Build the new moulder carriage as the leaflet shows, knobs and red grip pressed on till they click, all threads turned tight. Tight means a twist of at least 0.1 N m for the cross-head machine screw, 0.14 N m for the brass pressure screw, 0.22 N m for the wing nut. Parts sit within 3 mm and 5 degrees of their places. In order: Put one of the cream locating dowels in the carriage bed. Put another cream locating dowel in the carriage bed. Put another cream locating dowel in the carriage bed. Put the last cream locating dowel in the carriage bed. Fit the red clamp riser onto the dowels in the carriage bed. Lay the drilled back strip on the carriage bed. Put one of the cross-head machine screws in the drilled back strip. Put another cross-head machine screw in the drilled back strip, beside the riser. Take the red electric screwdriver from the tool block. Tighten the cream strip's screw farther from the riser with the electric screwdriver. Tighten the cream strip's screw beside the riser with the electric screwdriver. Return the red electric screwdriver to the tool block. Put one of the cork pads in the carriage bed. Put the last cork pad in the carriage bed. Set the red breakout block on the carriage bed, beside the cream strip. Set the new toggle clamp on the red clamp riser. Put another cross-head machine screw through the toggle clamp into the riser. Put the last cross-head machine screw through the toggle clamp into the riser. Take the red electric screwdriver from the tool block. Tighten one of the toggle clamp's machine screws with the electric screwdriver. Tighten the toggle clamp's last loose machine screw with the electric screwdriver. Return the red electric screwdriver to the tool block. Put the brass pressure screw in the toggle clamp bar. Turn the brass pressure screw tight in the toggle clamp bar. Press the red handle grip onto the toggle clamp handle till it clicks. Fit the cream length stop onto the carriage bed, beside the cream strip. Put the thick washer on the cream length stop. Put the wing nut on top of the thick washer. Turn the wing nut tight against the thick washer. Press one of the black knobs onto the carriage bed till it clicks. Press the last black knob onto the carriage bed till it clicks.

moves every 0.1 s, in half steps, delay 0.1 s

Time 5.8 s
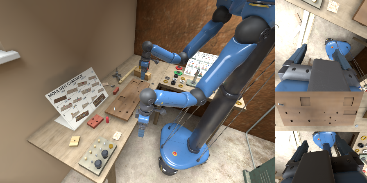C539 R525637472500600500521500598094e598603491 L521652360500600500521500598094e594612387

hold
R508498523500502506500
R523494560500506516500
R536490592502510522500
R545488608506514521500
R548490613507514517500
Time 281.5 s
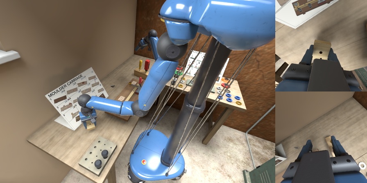C539 R513620568456576547573500568066e570631491 L439690390499600500587501550049e518630378

L576472590502458499500
L576472590502458499500
L576472590502458499500
L574472591500456500500
L571476585502458499500
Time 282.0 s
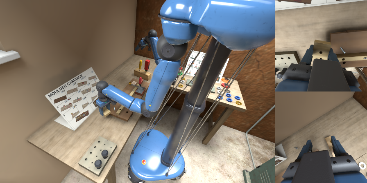C539 R513620567456576547573500568066e570631491 L459682414499600500560501580049e531632379

L554494565502470499500
L533514539501482497500
L516514519501490497500
hold
hold
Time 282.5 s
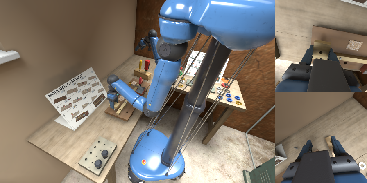C539 R513620567456576547573500568066e570631491 L472681429500600499538501592049e533632379

hold
L502508499
L502516499
L502516499
L500514500
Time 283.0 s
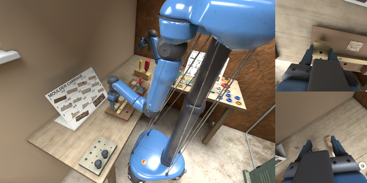C539 R513620567456576547573500568066e570631491 L472682429500600500538500592049e533632379

L500508500
hold
hold
L500522500
L500542500
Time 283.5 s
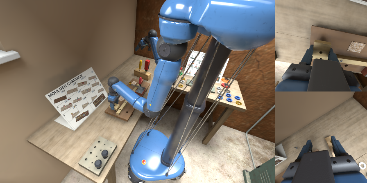C539 R513620567456576547573500568066e570631491 L472685429500600500538500592049e534632379

L500540500
L500526500
L500512500
hold
hold
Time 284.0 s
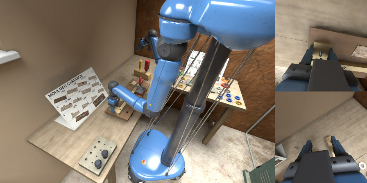C539 R513620567456576547573500568066e570630491 L472693429500600500538500592049e534632379

L502502499500500500513
hold
hold
hold
hold
hold
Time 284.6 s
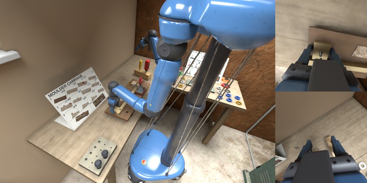C539 R513620567456576547573500568066e570631491 L472693429500600500538500592062e534633379

hold
hold
R530528485483518502478 L498462501
R565560468463536503500 L495426494
R583576457455546500500 L478424460499494507500
R591582453453554499500 L458438425499488512500
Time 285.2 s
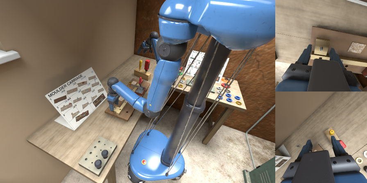C539 R522629563463584540584512553059e573631488 L471683428499600500538500593062e534633379

R594584451454560496500 L447444406500484513500
R591586450456560493500 L445444402501484515500
R585590456461558488500 L443444403501484515500
R579594461467554487500 L443442403501482515500
R566600467473546486500 L443442403501482515500
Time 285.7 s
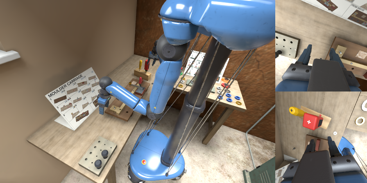C539 R545651551482596519598519499044e580633474 L458669405487599501525503597062e536633376

R551608472479540488500 L443442403499484516500
R539614479484534490500 L443442403501484515500
R531616482488526490500 L444442401504484516500
R522604487491520491500 L442442401504484516500
R516580492494516492500 L444442405501484515500
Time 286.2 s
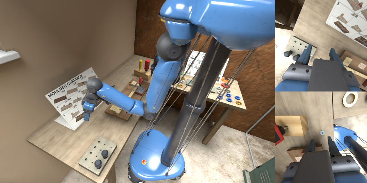C539 R559685543497600502591503459044e583632465 L441651376471596501508502600062e529632375

R509542496497510495500 L453450418502486513500
R504512498 L464462435503490510500
L480478463501494506500
hold
hold
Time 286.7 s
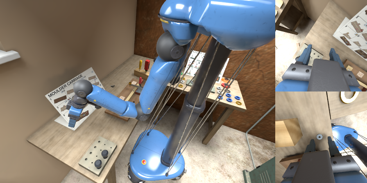C539 R561693542501600501589500453044e583632465 L431641359463593500498500600062e518630371

hold
hold
R491520500
R485542501499500503500
R489550501
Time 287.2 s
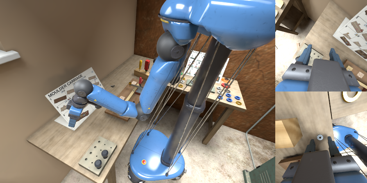C539 R560696542500600500589500454044e583632466 L431641359462593499498500600062e519630371

R498548501
R500530500
hold
hold
R500502500500498500460
